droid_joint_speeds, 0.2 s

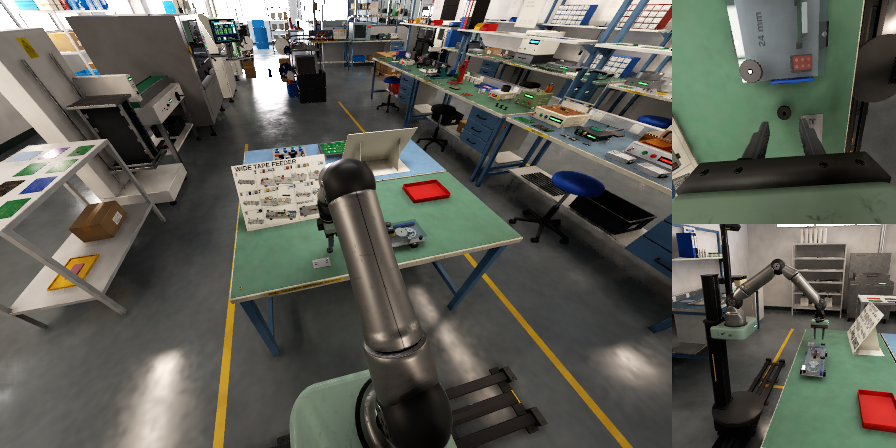R joints -8 48 -8 88 8 45 85, 624 24 876, 0 0 -100, -100 -2 0, 42. Torso joints 551. Base. Camera 13 132 1566, 70 -16 -70, -22 -98 0

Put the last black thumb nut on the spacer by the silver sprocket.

[0.02, 0.03, 0.04, 0.00, -0.03, -0.03, -0.11, 0.62, 0.000, 0.000, 0.000, 0.00]
